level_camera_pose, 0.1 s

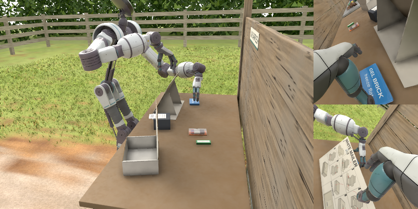R 55 405 1864, 0 100 0, 85 0 53, 80, tips 21 8 153, 30 108 154, 6 108 154. L 293 700 2059, -7 100 0, 9 0 100, 119, tips 21 38 137, 30 -153 137, 6 -153 138. Base. Camera 758, -1 34 94, 100 3 0
R514601716500600500585500553080t500500500i500500500m500500500 L573675765493600500509500600119t500500500i500500500m500500500 B500500500

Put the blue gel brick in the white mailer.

R514601716500600499585500553080i500499500 L573676765t500498501i500501501m500501501
